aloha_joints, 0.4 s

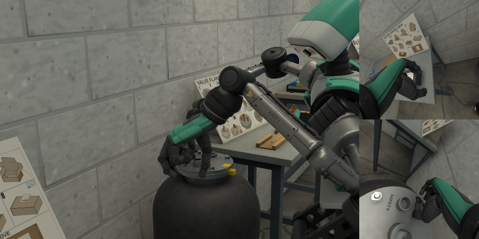R joints 115 48 -127 97 -62 31 152, 532 -139 28, 0 0 -100, 51 86 0, 14, tips 18 26 106, 17 68 108, 6 44 75, -10 40 66, -21 39 59. L joints 137 114 -96 137 82 -91 31, 339 399 231, 0 -1 -100, -99 -17 1, 44, tips 15 -17 125, 24 -76 125, 6 -77 125, -10 -40 66, -22 -39 60. Torso joints 248. Base. Camera 78 1192 567, 32 -91 -26, -95 -32 -3
[2.386, 1.983, -1.680, 2.388, 1.427, -1.590, 0.548, 0.46, 0.015, -0.017, 0.125, 0.024, -0.076, 0.125, 0.006, -0.077, 0.125, -0.010, -0.040, 0.066, -0.022, -0.039, 0.060, 2.002, 0.832, -2.220, 1.698, -1.082, 0.537, 2.645, 0.15, 0.018, 0.026, 0.106, 0.017, 0.068, 0.108, 0.006, 0.044, 0.075, -0.010, 0.040, 0.066, -0.021, 0.039, 0.059, 0.248, 0.000, 0.000, 0.000]

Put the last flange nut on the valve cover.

[2.386, 1.983, -1.680, 2.388, 1.427, -1.590, 0.548, 0.46, 0.015, -0.017, 0.125, 0.024, -0.076, 0.125, 0.006, -0.077, 0.125, -0.010, -0.040, 0.067, -0.021, -0.040, 0.059, 1.988, 0.828, -2.223, 1.696, -1.088, 0.521, 2.642, 0.14, 0.017, 0.027, 0.106, 0.017, 0.066, 0.108, 0.006, 0.044, 0.075, -0.010, 0.040, 0.067, -0.022, 0.039, 0.059, 0.248, 0.000, 0.000, 0.000]
